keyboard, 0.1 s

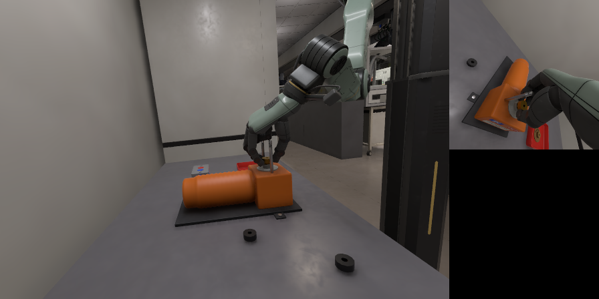R 102 134 523, 3 94 33, -99 0 11, 19, tips 19 38 148, 30 76 149, 8 75 149, -13 48 73. Camera 260, -2 19 98, 100 10 0

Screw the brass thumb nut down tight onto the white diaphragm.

> a1 r1 e9 x15 thumb 0 -1 1 index 1 1 1 middle 0 2 0
